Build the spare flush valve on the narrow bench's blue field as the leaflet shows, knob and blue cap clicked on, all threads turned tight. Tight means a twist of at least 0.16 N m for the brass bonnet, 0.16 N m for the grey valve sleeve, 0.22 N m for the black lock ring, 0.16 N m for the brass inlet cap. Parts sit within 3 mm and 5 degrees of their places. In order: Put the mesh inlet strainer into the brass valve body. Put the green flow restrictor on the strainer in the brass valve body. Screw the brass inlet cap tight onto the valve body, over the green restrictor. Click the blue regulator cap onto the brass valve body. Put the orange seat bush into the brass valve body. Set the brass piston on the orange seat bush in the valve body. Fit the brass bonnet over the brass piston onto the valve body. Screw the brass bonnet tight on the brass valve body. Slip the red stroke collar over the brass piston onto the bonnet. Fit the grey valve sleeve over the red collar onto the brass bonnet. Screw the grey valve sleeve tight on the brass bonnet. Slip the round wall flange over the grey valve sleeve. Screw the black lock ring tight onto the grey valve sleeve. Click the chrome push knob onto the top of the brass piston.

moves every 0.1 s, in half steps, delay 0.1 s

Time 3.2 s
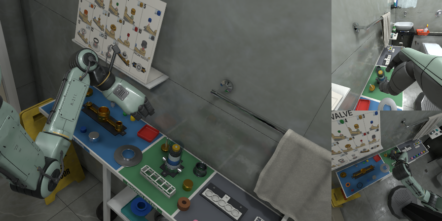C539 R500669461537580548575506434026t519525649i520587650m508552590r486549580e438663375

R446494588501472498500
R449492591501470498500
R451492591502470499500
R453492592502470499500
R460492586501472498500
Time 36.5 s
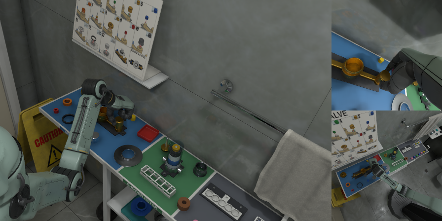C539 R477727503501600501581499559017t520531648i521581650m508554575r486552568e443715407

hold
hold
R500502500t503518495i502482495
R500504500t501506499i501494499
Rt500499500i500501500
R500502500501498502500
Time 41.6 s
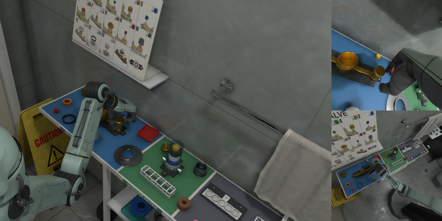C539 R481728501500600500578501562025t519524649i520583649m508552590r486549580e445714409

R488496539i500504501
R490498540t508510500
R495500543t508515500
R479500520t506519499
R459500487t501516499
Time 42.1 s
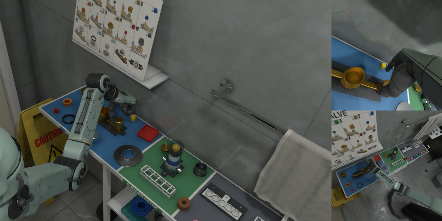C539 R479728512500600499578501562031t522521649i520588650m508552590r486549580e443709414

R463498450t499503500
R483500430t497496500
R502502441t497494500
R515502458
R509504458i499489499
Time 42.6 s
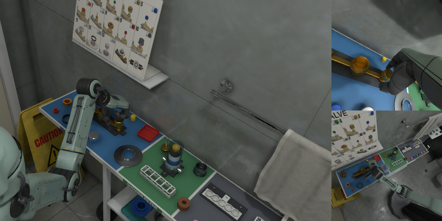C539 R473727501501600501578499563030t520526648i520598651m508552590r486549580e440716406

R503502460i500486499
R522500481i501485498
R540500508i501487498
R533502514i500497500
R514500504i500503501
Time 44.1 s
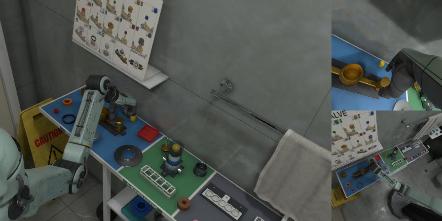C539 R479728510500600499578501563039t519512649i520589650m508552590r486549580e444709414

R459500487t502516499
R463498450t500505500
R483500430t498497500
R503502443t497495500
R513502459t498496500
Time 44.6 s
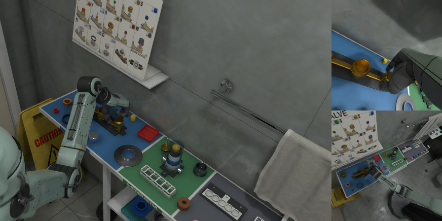C539 R472727503500600501578499562025t522528648i520592650m508552590r486549580e440715408

R509502458t499498500i499489499
R505502457i500486499
R522502481i501484499
R539500514i501487499
R534502549i500497500
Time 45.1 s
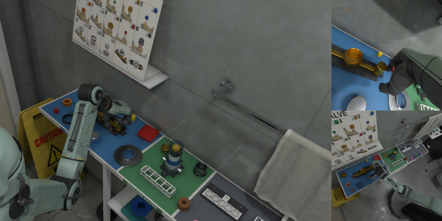C539 R478728495500600500578500562025t520524648i520585649m508552590r486549580e443718403

R519500569i500504500
R502498558i500505501
R488498541
R490498540t507510500
R495500541t507515500
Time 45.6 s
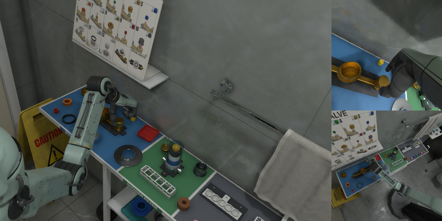C539 R479728508500600499578501563039t516512649i520588650m508552590r486549580e444710413

R478500519t504518500
R459500487t501515499
R464498452t499503500
R483498432t498496500
R504502441
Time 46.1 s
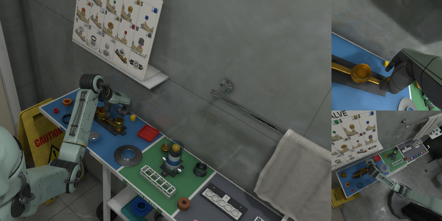C539 R473728505500600500578500562022t521529649i520588650m508552590r486549580e440715408

R515504458t499496500i499497499
R509504458t499498500i499489499
R503500460i500486499
R522500481i501485499
R539500514i502488499
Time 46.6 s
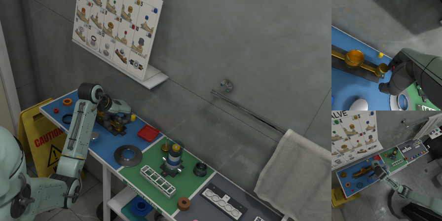C539 R475728495500600501578499562030t520524649i518594650m508552590r486549580e441719402

R534502549i500497499
R519500567i500503500
R501498556i499505501
R488498541
R491498542t508509500
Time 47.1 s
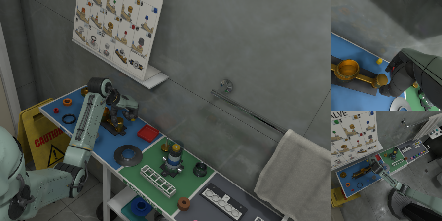C539 R481728506500600499578501562036t511515649i520588650m508552590r486549580e444712411

R491498544t512514500
R475498523t512520500
R458500491t506520498
R464500452t500506499
R485498430t497497500
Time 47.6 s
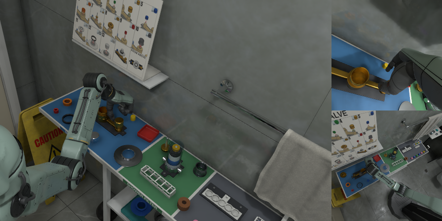C539 R473728509500600500578500562022t523529648i519588650m508552590r486549580e441713411

R504500441t496494501
R513504459i500496499
R510504456i499489499
R505500457i500486499
R521500480i501484499
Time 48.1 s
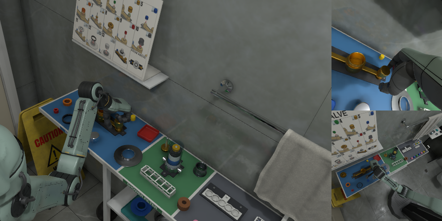C539 R475728497500600501578499562032t520524649i518599650m508552590r486549580e441718404

R537500513i502488498
R518502543i500497499
R492500554i500504501
R484500533
R491498511i500504501
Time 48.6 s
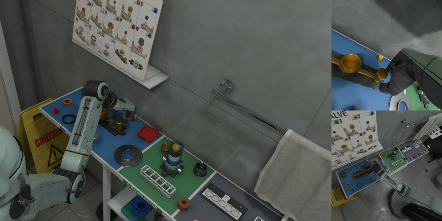C539 R478728502500600499578501562025t519524649i520585649m508552590r486549580e443715407

hold
hold
hold
R500500500
R500502500t500504500i500495500
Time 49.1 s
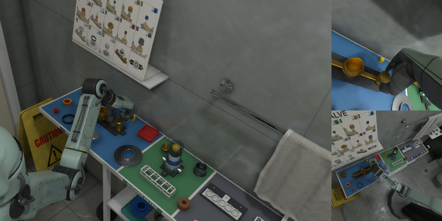C539 R477728503500600500578500562027t519524649i520588650m508552590r486549580e443715408

R502504499t500506500i500494500
R502504499i500494500
Rt500505500i500493500
R500500500t500499500i501493500
Rt500505499i501494499m500500499
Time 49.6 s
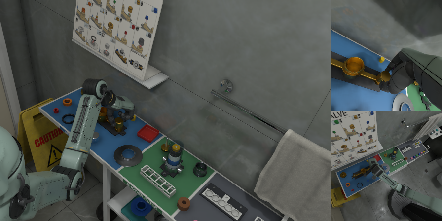C539 R477729503500600500578500562020t520528649i520582651m508552590r486549580e443715408

Rt501517496i502483495m500500497r500500497
Rt502529492i504474491m500499496
R498498501500516500500t503532490i505471489m500500496r500500496
R500498500500546500500t503532490i505470489m500500496r500500497
R499498498500566500500m500500496r500500497
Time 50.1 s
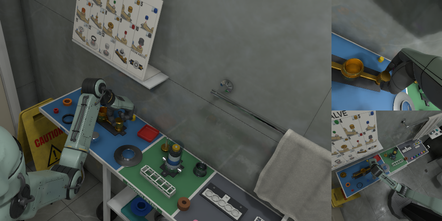C539 R478729503500600500584500554017t517530649i521579650m508552585r486549576e442714409

R499498498499572498500t507532490m500500496r500500497
R499498496498574499500t509532490m500500496r500501497
R499498496498574501500
R498498501500556500500t512531490m500500496r500501497
R499498502499526498500
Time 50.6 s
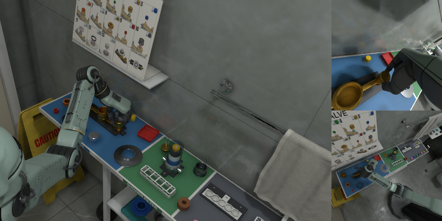C539 R478729503500600500600500490015t512531648i520578650m508552579r486550571e438703420

Rt516531491m500501498r500501497
hold
R499498502501502502500i505472490m500502499r500501498
Rt516531490r500501499
R500498506
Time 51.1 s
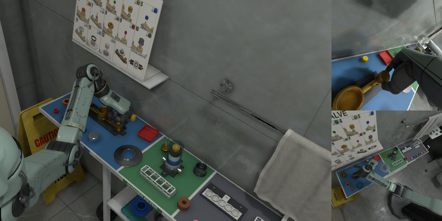C539 R477729502500600500599500483016t514532648i521578650m508554576r486552567e438700422

R500500506500500500500t508516497i502485496
R500502508t499500500i499500500m500499500r500499500
Rt499499500i499500500
R500500506i499500500
Rt502500500i500500499
R501498502t502499500
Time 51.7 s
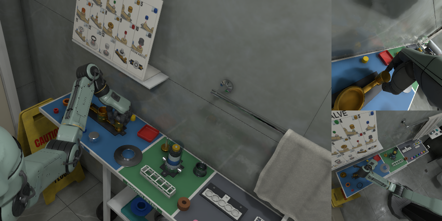C539 R477729503500600500599499483019t511529648i520581650m508553576r486551567e438700423

R500498500t503495500i500503499m500500501r500500501
Rt506493500i500508500m500499507r500499506
Rt506492500i499511500r500499508
Rt504496500i499506500m500500507
Rt502499500m499500507r500499506
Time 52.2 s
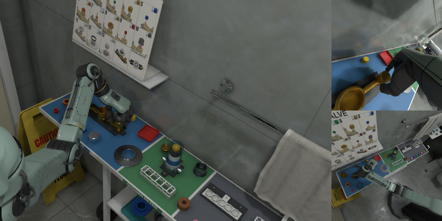C539 R477729503500600500599500483032t518521648i519591650m508552582r486550574e438700423

R500490500t501501500i500498500
R500472500m500500504r500499503
R498466499504502499500r500500502
R493476496512504499500r500500501
R483484492520506497500
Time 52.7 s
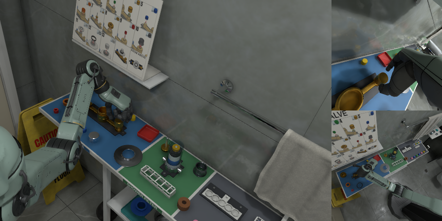C539 R477724503501600501598500483031t519521648i519590650m508552589r486548579e438699424

R472486489528508494500
R461486486531510493500
R454488484531510491500
R450492483531512491500
R445498480531514491500
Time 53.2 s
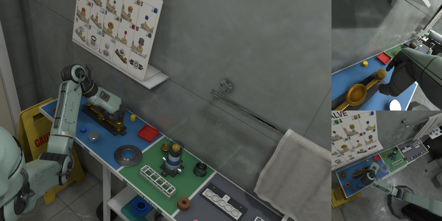C539 R469720501507596527597500475031t519521648i519590650m508552589r486549580e432709415

R438504478528514490500
R433510477526516491500
R430518478526518489500
R430526478524520489500
R430536480522522490500
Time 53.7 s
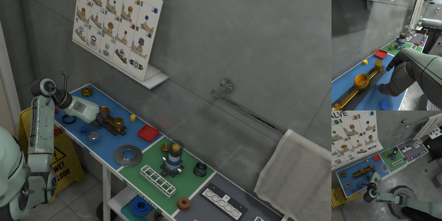C539 R452721496522584550592500461031t519521648i519590650m508552589r486549580e421719403

R434546481520524488500
R441550483520526488500
R451550489518526489500
R467542495514520490500
R488528501509512493500
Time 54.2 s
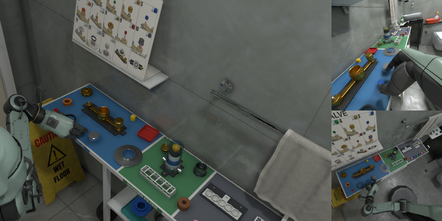C539 R436732491544569558580499440031t519521648i519590650m508552589r486549580e411722397

R499514504506506498500
hold
hold
R510506512498500501500t500501500i500499500
R519514522t500504500i500496500
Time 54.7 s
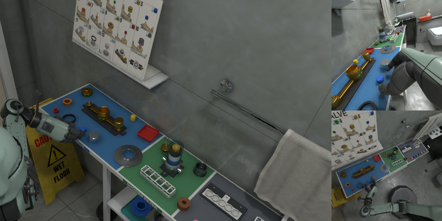C539 R434736492550564558576500435031t519521648i519590650m508552589r486549580e410721397

R522516525
R518516520t500504500i500496500
R509508510t500503500i500496500
Rt500503500i500496500
Rt500503500i500496500
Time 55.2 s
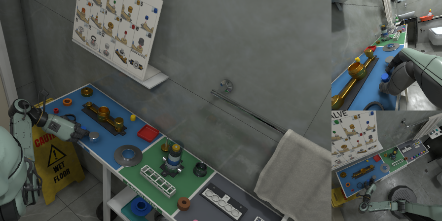C539 R438740497550565558576500435023t519526648i520585650m508552589r486549580e411719401

R502500499t500503500i500496500
Rt500503500i500496500
Rt500503500i500496500
Rt500503500i500496500
Rt500503500i500496500
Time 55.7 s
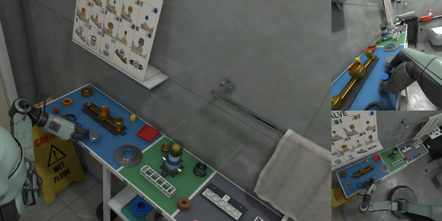C539 R439740497550565558576500435016t519531648i520579650m508552589r486549580e411719401

Rt500504500i501496500
Ri501496500
R500498500t500499500i500499500
R499484504500496500500t500504499i500495498m500500499r500500499
R501470510502492499500t501511498i501489497m500500496r500500496
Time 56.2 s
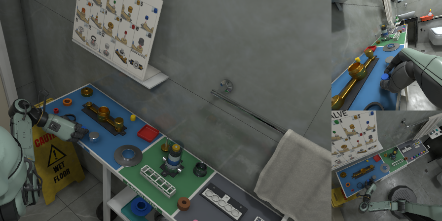C539 R439740497550565558576500435012t519533649i521576650m508552589r486549580e411719401

R500462531502484499500t501515496i502486496
R500458554501476498500m500500496r500500496
R496460568503470497500t501515496i502486496m500500496r500500497
R494468574504466499500m500500496r500500497
R497476580500466500500m500500496r500501497
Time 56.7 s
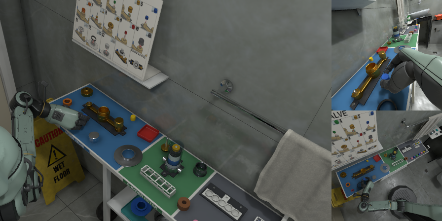C539 R438729510537563568588499453009t519535648i521574650m508553583r486549574e412717404

R503482584500468500500m500500496r500501497
R509492583499470502500
R515498575499472502500t502515496m500500497r500501497
R511506549500480500500
R506512521500488500500m500501498r500501498
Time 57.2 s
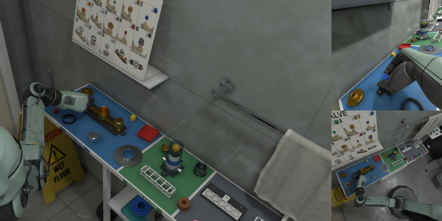C539 R438726531518565574597500477009t519535648i521574650m508553578r486550570e415712411

R502512506
hold
hold
hold
R501506502
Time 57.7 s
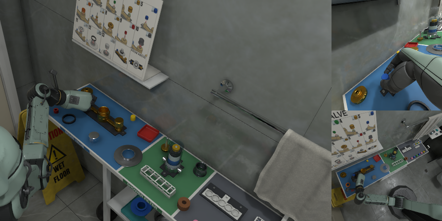C539 R439728534514565575598500482010t519535648i521574650m508554576r486551568e417712411

R501512504
R501518502
R500520500
R500512500
hold
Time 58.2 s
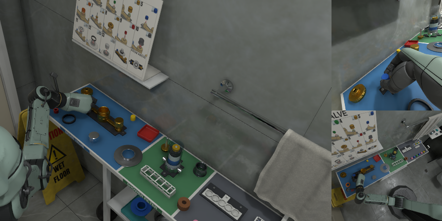C539 R439731534514564575598500482010t519535648i521574650m508554576r486551568e417712411

hold
R502502499t501507498i501493498
R502504499t499500500i500499500
R500502500t500499500i500501500
hold
R499502498t500500499i500501500
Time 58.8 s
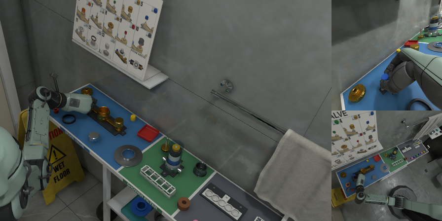C539 R439731534514564575598500482012t519533648i521575650m508554576r486551568e417712411

R499500496t500499500i500501500
Rt500495500i499505500m500500501r500500501
R500496500t500494501i499508500m500499506r500498505
R500486500m500499505r500499506
R498476501t500499500m499499509r500499507
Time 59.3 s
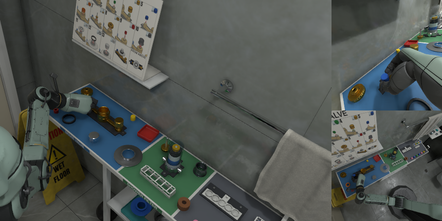C539 R439731534514565575598500482021t519527649i520583650m508553581r486549572e417712411

R490474501t500501500r500499506
R480480503m500500506r500499505
R472490504
R468500505
R478510504m500500501
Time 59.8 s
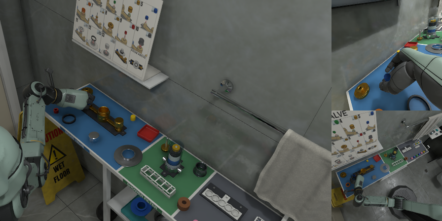C539 R434727534514565575598500482021t519528649i520584650m508552588r486548579e415710412

R492516502
R498520501
R498526501i499499500
R498530501
R498532501
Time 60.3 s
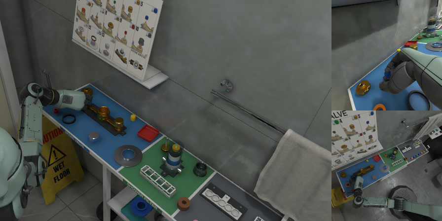C539 R432728535515563576598499482021t519528649i521584650m508552589r486548579e413710412

Ri497499499
R499528502
R499512502
R501496502i496499500
R512492499
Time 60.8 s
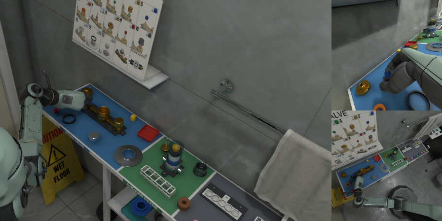C539 R432728535515564575598498482021t519528649i520585650m508552589r486548579e413710412

R526492495i498498500
R531498493i499499500
R530510496i500499500
R518524497i500500499
R506530498i500500499
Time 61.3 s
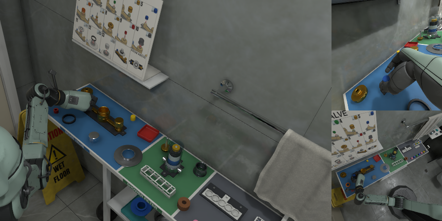C539 R439729534514565575598500482020t519528649i520584650m508552589r486548579e416711411

R502520499i500501500
R500506500i500500501
Ri500500501
hold
Rt500502500i500498500
R500502500t500505500i500494500
R500504500t500505500
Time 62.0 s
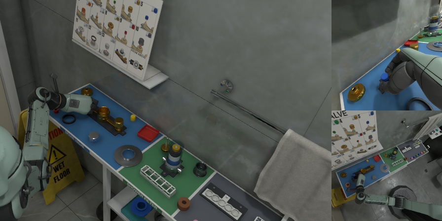C539 R439732534514565575598500482019t520529649i520583650m508552589r486548579e417712410

R500500500t500505500i501494500
R500496500t500504500i501494500
Rt500504500i501494500
Rt500501500i500498500
Rt501507498i501493497m500500499r500500499
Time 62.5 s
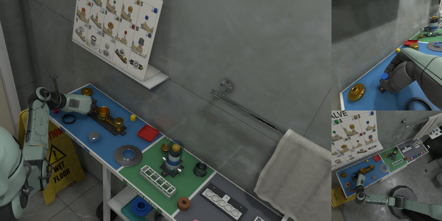C539 R439732534514565575598500482010t519534649i521575650m508552589r486548579e417712411

R502498499t502514496i502486495m500500496r500500497
R500496500t502518495i503482494r500500496
R499492498t502518495m500500496
Rm500500496r500500497
R499492498m500500496r500500497
Rm500500496r500501497
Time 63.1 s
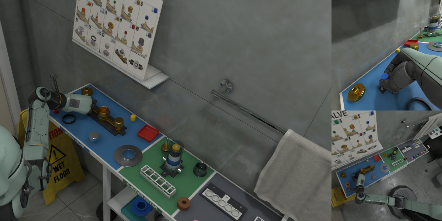C539 R439732534514565575598500482009t519535649i521574650m508552583r486549574e417712411

Rm500500496r500501497
Rt502513496i502487496m500500498r500500498
R499498498t501505499i501496499m500500501r500499500
R501502498t500499500i500501500m500500503r500499502
R501498498m500500502
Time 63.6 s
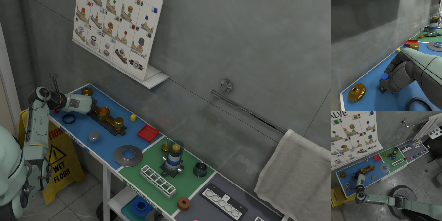C539 R439732534514564575598500482010t518535649i521575650m508552581r486548572e417712411

R501494498
R499496498t501500500i500501500
Rt501498500i500503500
R500500500t501494500i499508500m500500503r500500502
Rt501492500i499508500r500500504
